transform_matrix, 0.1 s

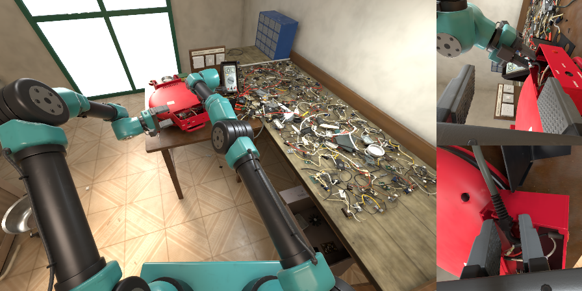R 889 64 142, 32 17 -93, -82 -45 -37, 23. L 699 224 212, 50 -87 0, 1 0 -100, 70. Camera 48 -1 739, 66 -1 -75, -1 -100 0
right matrix: 0.479 -0.816 0.323 0.889 -0.878 -0.448 0.171 0.064 0.005 -0.365 -0.931 0.142; gripper: 0.023
left matrix: -0.865 0.007 0.501 0.699 -0.501 0.000 -0.865 0.224 -0.006 -1.000 0.004 0.212; gripper: 0.070

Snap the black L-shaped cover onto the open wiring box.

right matrix: 0.479 -0.813 0.330 0.891 -0.878 -0.447 0.173 0.064 0.007 -0.372 -0.928 0.139; gripper: 0.018
left matrix: -0.866 0.007 0.501 0.699 -0.501 0.000 -0.866 0.224 -0.006 -1.000 0.003 0.211
